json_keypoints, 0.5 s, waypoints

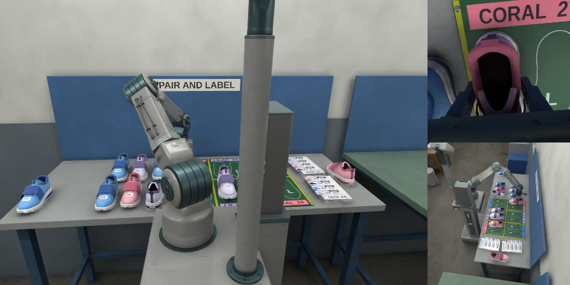R 93 -575 34, 0 -1 -100, -100 -1 0, 64. Base. Camera 48 647 585, -9 -94 -34, -100 9 1
{"arm": {"points": [92.3, -574.6, 154.5, 134.7, -574.8, 34.7, 51.0, -575.8, 34.3]}, "base": [0.0, 0.0, 0.000]}

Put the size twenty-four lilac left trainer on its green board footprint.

{"arm": {"points": [96.0, -574.2, 206.8, 138.5, -574.4, 87.0, 54.7, -575.3, 86.6]}}
